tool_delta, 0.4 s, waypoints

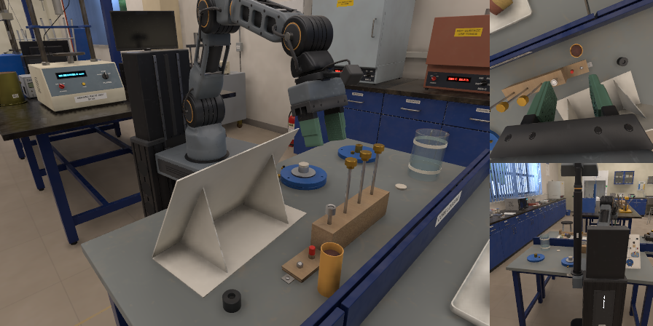R 147 185 549, 18 94 -29, -84 0 -54, 50. Base. Camera 1334, -1 39 92, 100 3 0

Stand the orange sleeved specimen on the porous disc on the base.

R500501500500500500500 B520501546
